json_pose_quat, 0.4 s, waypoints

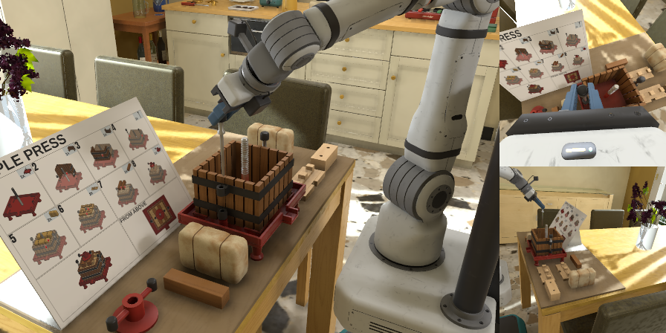R 405 224 310, 67 -18 -72, -26 -97 0, 19. Camera -9 914 625, 40 -79 -46, -89 -46 0
{"arm": {"position": [0.405, 0.224, 0.310], "rotation": [0.050, 0.919, -0.120, 0.373], "gripper": 0.019}}

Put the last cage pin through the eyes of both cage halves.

{"arm": {"position": [0.409, 0.224, 0.252], "rotation": [0.043, 0.917, -0.122, 0.377], "gripper": 0.009}}
